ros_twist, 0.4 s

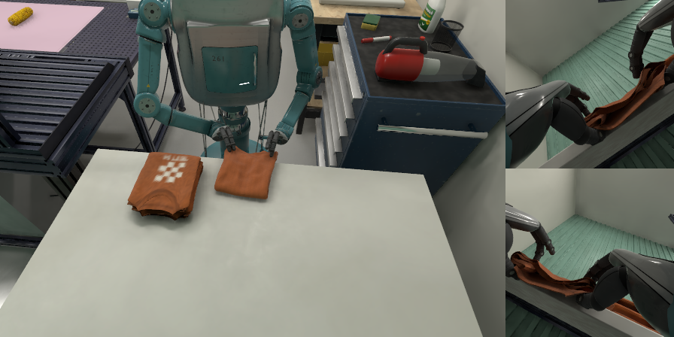R 421 -10 13, 95 28 -15, 17 -4 98, 27, tips 15 24 124, 21 65 125, 4 67 125. L 451 116 11, 92 -35 -17, -17 5 -98, 54, tips 15 -16 124, 21 -104 125, 5 -66 125. Base. Camera 1119 -2 751, -64 6 -77, 8 100 1

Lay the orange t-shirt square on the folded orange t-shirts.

right_twist: {linear: {x: 0.000, y: 0.000, z: 0.000}, angular: {x: 0.00, y: 0.00, z: 0.00}}
right_gripper: {position: 0.013}
right_thumb: {thumb_x: 0.000, thumb_y: 0.013, thumb_z: 0.000}
right_index: {index_x: 0.000, index_y: -0.015, index_z: 0.000}
right_middle: {middle_x: 0.000, middle_y: -0.015, middle_z: 0.000}
left_twist: {linear: {x: 0.004, y: -0.001, z: -0.003}, angular: {x: 0.00, y: 0.00, z: 0.00}}
left_gripper: {position: 0.046}
left_thumb: {thumb_x: 0.000, thumb_y: -0.008, thumb_z: 0.000}
left_index: {index_x: 0.000, index_y: 0.000, index_z: 0.000}
left_middle: {middle_x: 0.000, middle_y: 0.015, middle_z: 0.000}
cmd_vel: {linear: {x: 0.000, y: 0.000}, angular: {z: 0.000}}
